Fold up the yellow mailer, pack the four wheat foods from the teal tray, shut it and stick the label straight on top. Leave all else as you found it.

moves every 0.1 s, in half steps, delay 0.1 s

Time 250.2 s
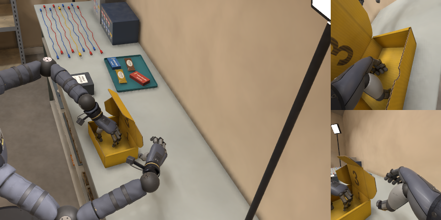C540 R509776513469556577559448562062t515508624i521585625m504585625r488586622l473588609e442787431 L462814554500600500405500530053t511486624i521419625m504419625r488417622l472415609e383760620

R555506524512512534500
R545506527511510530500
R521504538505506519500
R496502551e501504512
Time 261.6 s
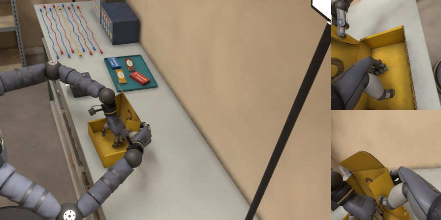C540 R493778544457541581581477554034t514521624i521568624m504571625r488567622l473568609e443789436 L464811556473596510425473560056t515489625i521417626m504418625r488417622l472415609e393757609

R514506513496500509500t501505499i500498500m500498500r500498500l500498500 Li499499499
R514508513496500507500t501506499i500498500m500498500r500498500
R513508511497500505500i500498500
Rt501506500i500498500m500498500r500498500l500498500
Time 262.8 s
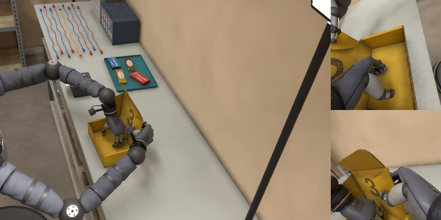C540 R495779547455540580582483555010t516535622i521558624m504561624r488559622l473561609e444787440 L464811556473596510425472560056t515489625i520417625m504418625r488417622l472415609e393757609

Rt500510497i499494498r500498500
R506502498t500505499i500497499m500499500r500499500l500499500
R506502492499500498500t500500499i500500499m500502501r500501500l500502500 Lm500480502
R509500487501500498500t500498500i500502500m500504501r500503500l500504500
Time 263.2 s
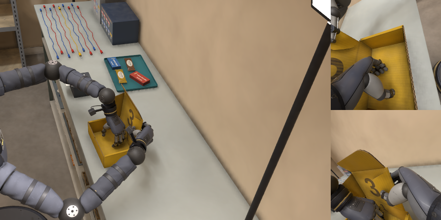C540 R494779546455540580582483555009t516535622i521558624m504559624r488558622l473560609e444787439 L464811556473596510425473560056t515489625i521418626m504418625r488417622l472415609e393757609

R510500483503502495500t500497500i500503500m500505500r500505500l500505500
R508502483t500497500i500504500m500505500r500505500l500505500
R508502485501500498500t500493501i500509501m500509501r500509500l500510500
R510502485501500498500t499484501i500516501m500515501r500513500l499517500
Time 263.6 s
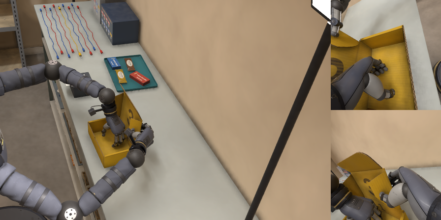C540 R495778542457540581582479554022t516528623i521564624m504566624r488564622l473567609e443788436 L464811556473596510425472560056t515489625i521418626m504418625r488417622l472415609e393757609

R511502480t499482501i500515501l500514500
R512502476t498484500r500510500
R514502475t499489500r500507500l500503500
R516502475t499495500m500501500l500501500
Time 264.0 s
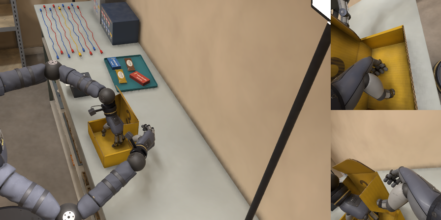C540 R497778537458540581582478553056t515507624i521578625m504578625r488578622l473581609e442788434 L464811556473596510425472560056t515489625i521418626m504418625r488417622l472415609e393757609

R518502474t500504500
R521502471t500508500 L496524501t500504500i500496500m500475502r500496500l500498500
R524502466 L496514501i499495500m500474501
R525502462498498499500t500497500i500508500m500507500r500507500l500505501e502486485 L496504501502500506500t500503500l500498500
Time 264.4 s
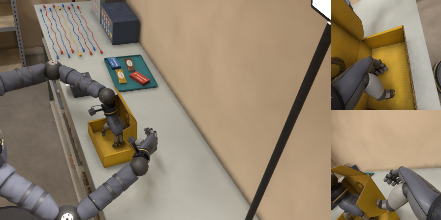C540 R500777531458540581582478553051t515512624i521579625m504579625r488580622l473582609e442788432 L463811556472596511425472559061t515491625i521415626m504416625r488414622l472413609e393756609

R518500460492498494500 L496496499500496500500m500475500l500498500
R509496458485498490500 L493492498498490492500i501500500
R500492454477498484500l500502499 L489486497496482485500i501501500m500487499
R493490452471498479500 L485480498495478476500
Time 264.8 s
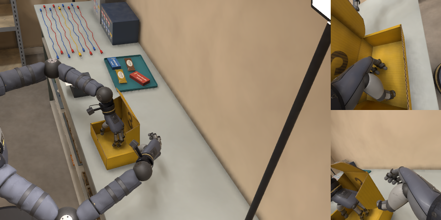C540 R503777521460552576579479557064t515508624i521586625m504586625r488587622l473587610e442783426 L463809556478597507419478554074t515492625i521413626m504393626r488414622l472411609e390755613

R489490453469496478500 L483474499494476473500m500516500
R489490453469496478500l500502499 L481472497492478473500m500520500
R493492452469496478500l500502499 L479466498493478477500m500517500
R491492453469496478500 L470454504498478484500e463472531
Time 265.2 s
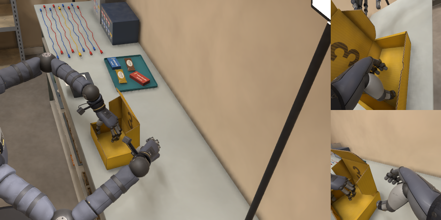C540 R501776511469573560574480564064t515507624i521586625m504586625r488587622l474584610e441775419 L459803555497600501408497540065t515493625i521414626m504411626r488414622l472411609e381753622

R489492453469496480500l499502499 L456436514498478492500e464462527
R486494450471498479500l499502499 L441430527499482498500e453462532
R483496449471496479500 L430440541500488500500e438468538
R477498442474494480500 L427456552501494502500
